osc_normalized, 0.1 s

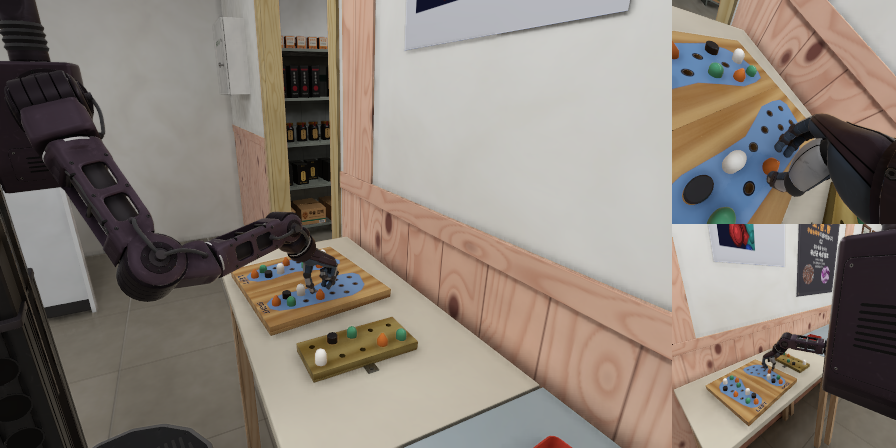R 502 -258 54, 0 0 -100, 100 10 0, 26, tips 12 19 104, 22 58 105, 5 59 105, -9 35 48, -18 34 45. Camera 100 -945 491, 52 79 -33, 83 -55 -2

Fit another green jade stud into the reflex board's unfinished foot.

[-0.006, -0.055, 0.036, 0.000, 0.000, 0.000, 0.32, 0.000, 0.000, 0.000, 0.000, 0.000, 0.000, 0.000, 0.000, 0.000, 0.000, 0.000, 0.000, -0.001, 0.002, -0.009]
